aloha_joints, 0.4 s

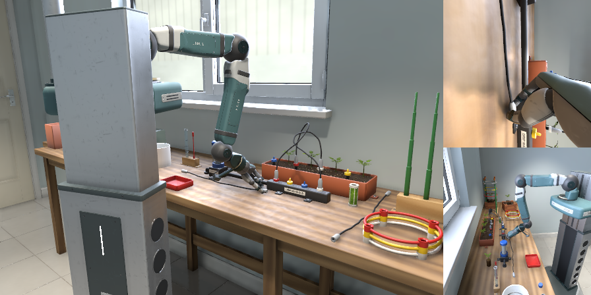R joints 36 84 112 -68 -54, 408 -273 13, 5 -63 -77, 100 7 0, 4, tips 15 34 124, 15 61 125, 6 44 73. Torso joints 793. Base. Camera -791 -603 459, 90 37 -22, 37 -93 -2
[0.624, 1.466, 1.960, -1.194, -0.935, 0.04, 0.015, 0.034, 0.124, 0.015, 0.061, 0.125, 0.006, 0.044, 0.073, 0.793, 0.000, 0.000, 0.000]

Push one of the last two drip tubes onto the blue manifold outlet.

[0.609, 1.567, 1.925, -1.395, -1.117, 0.02, 0.016, 0.035, 0.124, 0.015, 0.060, 0.125, 0.006, 0.044, 0.073, 0.793, 0.000, 0.000, 0.000]
